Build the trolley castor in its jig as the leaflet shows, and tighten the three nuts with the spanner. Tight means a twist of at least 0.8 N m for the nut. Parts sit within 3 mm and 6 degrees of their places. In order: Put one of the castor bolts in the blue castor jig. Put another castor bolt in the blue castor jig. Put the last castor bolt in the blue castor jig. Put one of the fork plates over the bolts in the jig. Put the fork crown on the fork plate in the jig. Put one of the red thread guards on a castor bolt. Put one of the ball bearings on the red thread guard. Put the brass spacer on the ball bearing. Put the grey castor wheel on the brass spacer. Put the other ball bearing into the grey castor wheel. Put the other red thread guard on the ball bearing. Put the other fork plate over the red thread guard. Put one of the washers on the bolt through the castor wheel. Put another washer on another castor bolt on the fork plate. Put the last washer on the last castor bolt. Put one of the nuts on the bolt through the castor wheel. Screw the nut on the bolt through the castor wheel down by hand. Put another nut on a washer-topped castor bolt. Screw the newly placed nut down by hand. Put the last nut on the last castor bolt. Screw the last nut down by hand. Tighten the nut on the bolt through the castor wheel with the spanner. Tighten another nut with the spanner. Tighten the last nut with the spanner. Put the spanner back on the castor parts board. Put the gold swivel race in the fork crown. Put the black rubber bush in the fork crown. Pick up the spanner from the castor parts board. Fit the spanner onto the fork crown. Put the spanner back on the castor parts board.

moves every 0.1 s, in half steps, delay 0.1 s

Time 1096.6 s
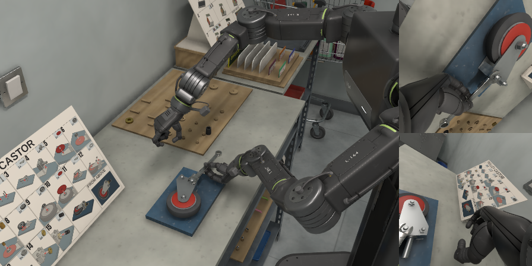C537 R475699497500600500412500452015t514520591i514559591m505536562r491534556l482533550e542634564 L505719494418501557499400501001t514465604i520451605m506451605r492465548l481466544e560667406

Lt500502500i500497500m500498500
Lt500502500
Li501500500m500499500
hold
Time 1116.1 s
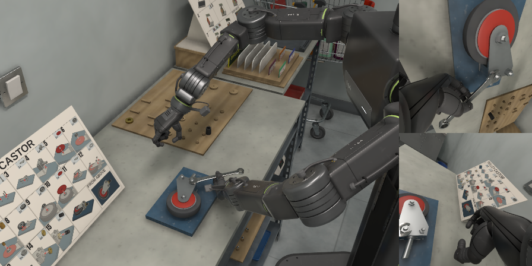C537 R475699496500600500412500452015t514520591i514559591m505536562r491534556l482533550e542634564 L513719483476500597501400500003t512467604i520451605m506452605r491464547l482465543e555646393

L503498500
hold
L501498501m500500499
L500498506500494500500
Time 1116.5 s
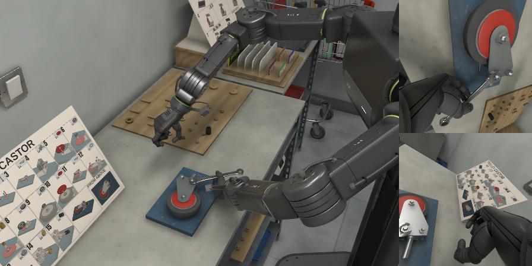C537 R475699496500600500412500452015t514520591i514559591m505536562r491534556l482533550e542634564 L513719483476500597500400500007t512469604i520449606m506449605r491464547l482465543e555646393

L498496513500490500500
L497496518500484500500
L497494524500482500500
L497496521500482500500m499501500
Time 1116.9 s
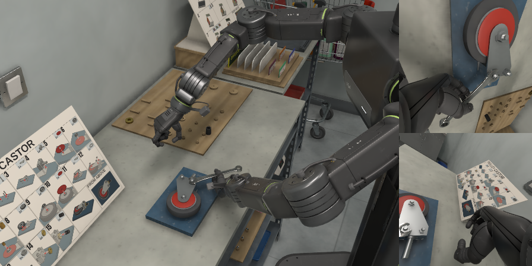C537 R475699497500600500412500452015t514520591i514559591m505536562r491534556l482533550e542634564 L512718485470500595500400500007t512469604i520449606m506449604r491464547l482465543e555647394

L497496518500484500500
L499496511m500501500
L500496506500494500500i499501499
L501498501
